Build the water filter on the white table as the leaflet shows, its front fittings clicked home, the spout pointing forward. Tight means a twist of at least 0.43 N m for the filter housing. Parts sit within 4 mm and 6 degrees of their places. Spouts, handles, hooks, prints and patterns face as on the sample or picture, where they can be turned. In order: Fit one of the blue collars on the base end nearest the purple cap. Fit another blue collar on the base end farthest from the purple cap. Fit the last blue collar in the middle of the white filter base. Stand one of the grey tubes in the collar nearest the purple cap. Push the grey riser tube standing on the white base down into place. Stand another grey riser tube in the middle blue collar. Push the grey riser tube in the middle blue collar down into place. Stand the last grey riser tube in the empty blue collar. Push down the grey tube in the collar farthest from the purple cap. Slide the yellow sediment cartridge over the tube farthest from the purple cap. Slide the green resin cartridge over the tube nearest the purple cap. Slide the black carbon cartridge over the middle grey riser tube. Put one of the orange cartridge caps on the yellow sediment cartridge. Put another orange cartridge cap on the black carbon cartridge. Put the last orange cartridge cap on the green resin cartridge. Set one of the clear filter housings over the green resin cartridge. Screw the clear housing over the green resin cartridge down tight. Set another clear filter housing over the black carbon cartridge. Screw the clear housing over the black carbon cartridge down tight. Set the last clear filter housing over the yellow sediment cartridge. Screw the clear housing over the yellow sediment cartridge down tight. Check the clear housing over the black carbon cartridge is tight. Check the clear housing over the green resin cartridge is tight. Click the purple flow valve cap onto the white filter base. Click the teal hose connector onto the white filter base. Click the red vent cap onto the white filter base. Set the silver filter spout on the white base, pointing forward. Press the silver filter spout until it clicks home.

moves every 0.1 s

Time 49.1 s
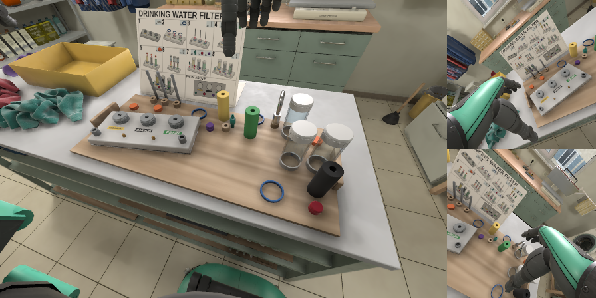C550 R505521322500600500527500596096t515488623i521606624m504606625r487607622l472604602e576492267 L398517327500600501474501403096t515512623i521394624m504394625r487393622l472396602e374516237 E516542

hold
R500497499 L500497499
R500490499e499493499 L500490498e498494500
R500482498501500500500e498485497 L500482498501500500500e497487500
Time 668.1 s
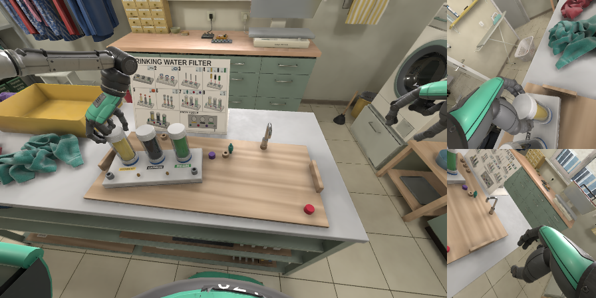C547 R607568326500600500461500592044t515517624i524576625m507576626r490540566l479539560e628533223 L410591352500600501571500570058t515490625i524417625m506417625r490460561l479460555e400522294 E507545

Ll500501503
Li499499500r500500502
Lr500500502l500501502
Ll500500502
L500499500t500498500i500503500m500503500r499500503l500500502
Lt500496500i500505500m500505500
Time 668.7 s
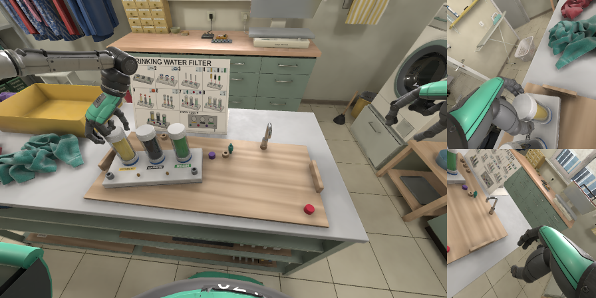C547 R607568326500600500461500592044t515517624i524576625m507576626r490540566l479539560e628533223 L410591352500600501571500570064t515493625i523414625m506414625r490460565l479461559e400522294 E507545

Lt500496500i500505500m500505500r500500501
Lt500496500i500505500m500505500
Lt500496500i500505500m500505500
Lt500496500i500505500m500505500
Lt499500500i500501500m500501500
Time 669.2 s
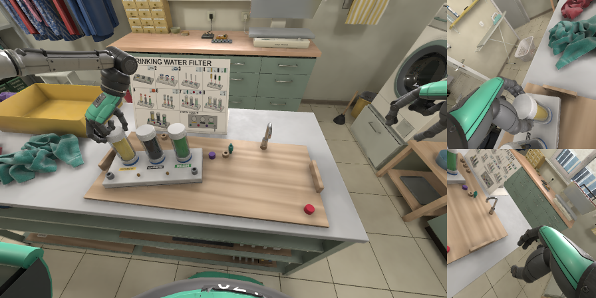C547 R607568326500600500461500592044t515517624i524576625m507576626r490540566l479539560e628533223 L410591352500600501571500570054t515489625i524420625m506420626r490460566l478461560e400522294 E507545

Lt500492499i500503500m500504499r500500499l500500499
Lt501483498i499507499m500507498r500500497l501500497
Lt502477496i499511498m500511497
Lt501479497i499511499r500500497l501499497
Lt501478496i499512498m500513497r500500497l501499497
hold
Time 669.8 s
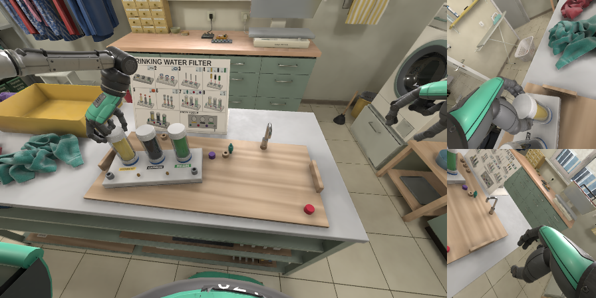C547 R607568326500600500461500592044t515517624i524576625m507576626r490540566l479539560e628533223 L410591352500600501571500570051t515486624i524421625m506421625r490460562l479460556e400522294 E507545

Lr500500497l500500498
Lm500512497r500500497l500500498
Lt501483498i499509499m500509498r500500498
Lt500494500i500503500m500503500r500500501l501500500
Lt500501500i500499500m500499500l500500501
Lt500501500i500499500m500499500
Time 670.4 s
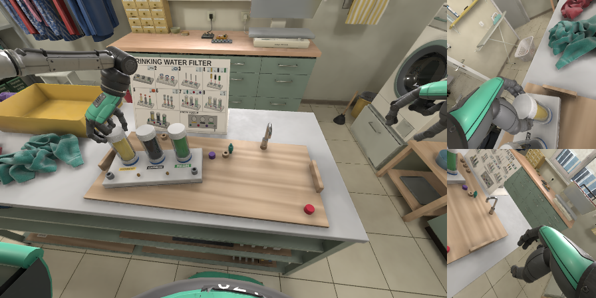C547 R607568326500600500461500592044t515517624i524576625m507576626r490540566l479539560e628533223 L410591352500600501571499570054t515488624i524420625m506419626r491460560l479460554e400522294 E507545

Lt500502500i500498500m500498500l500500501
Lt500502500i500498500m500498500
Lt500505500i500494500m500494500r500500501l501500501
Lt500504500r500500502l500500502
Li500497500m500497500
Lr500500502
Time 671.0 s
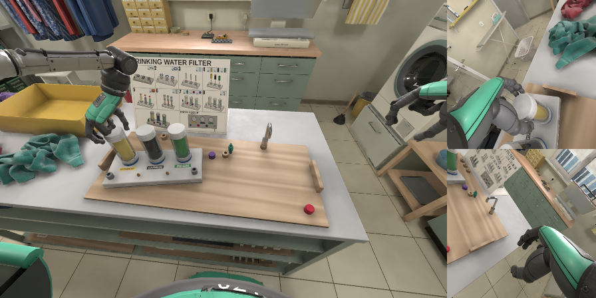C547 R607568326500600500461500592044t515517624i524576625m507576626r490540566l479539560e628533223 L410591352500600501571500570064t515493625i524414625m506414626r491460563l479460556e400522294 E507545

Lr499500502l500500502
hold
Lt500497500i500503500m500503500r500500503l500501503
Lt500495500i500505500m500505500
Li500505500m500505500r500500502
Lt500496500i500505500m500505500
Lt500496500i500505500m501505500
